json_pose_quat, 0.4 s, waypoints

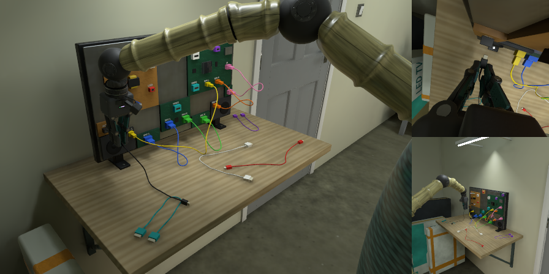R 859 269 152, 15 1 -99, 11 -99 0, 12. Camera 14 575 589, 71 -54 -45, -60 -80 1
{"arm": {"position": [0.859, 0.269, 0.152], "rotation": [0.003, -0.996, -0.053, -0.075], "gripper": 0.012}}

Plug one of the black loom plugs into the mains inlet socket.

{"arm": {"position": [0.864, 0.275, 0.162], "gripper": 0.000}}
